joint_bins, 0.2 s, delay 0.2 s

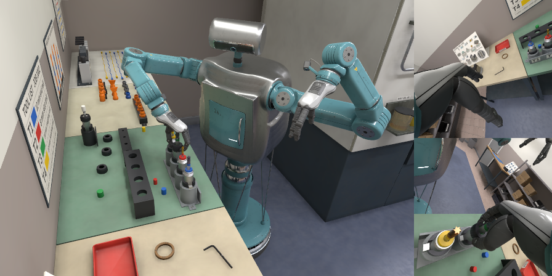R joints 118 24 -103 95 130 -55 -45, 454 5 987, 0 -1 -100, -24 97 -1, 34, tips 14 22 124, 24 71 126, 6 71 125. L joints 34 90 36 120 102 -109 32, 339 411 1181, 0 0 -100, -100 0 0, 96, tips 15 12 123, 21 -106 124, 4 -106 125. Torso joints 234. Base. Camera 1115 686 1604, -66 -54 -52, -65 76 4

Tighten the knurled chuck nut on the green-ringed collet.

170 108 86 148 98 169 223 52 128 128 128 128 128 128 128 128 128 128 128 128 128 128 128 128 255 128 128 128 128 128 128 128 128 128 128 128 128 128
